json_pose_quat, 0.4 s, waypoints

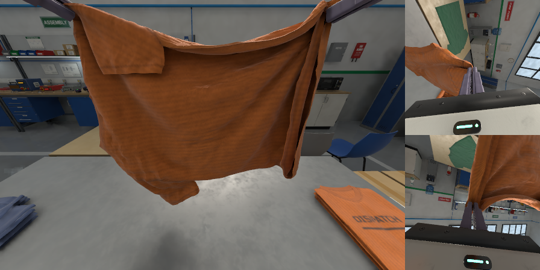R 511 -268 655, 88 36 -32, -38 92 0, 6. L 501 264 658, 79 -49 -38, 44 1 90, 3. Base. Head 0 27. Camera 162 0 560, 89 0 -45, 0 -100 0
{"right": {"position": [0.511, -0.268, 0.655], "rotation": [0.574, -0.158, 0.795, 0.113], "gripper": 0.006}, "left": {"position": [0.501, 0.264, 0.658], "rotation": [0.515, 0.671, 0.490, 0.209], "gripper": 0.003}, "base": [0.000, 0.000, 0.000], "head": [0.001, 0.470]}

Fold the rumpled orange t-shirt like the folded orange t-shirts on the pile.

{"right": {"position": [0.530, -0.273, 0.653], "rotation": [0.575, -0.150, 0.797, 0.107], "gripper": 0.007}, "left": {"position": [0.520, 0.271, 0.655], "rotation": [0.516, 0.663, 0.489, 0.235], "gripper": 0.000}}
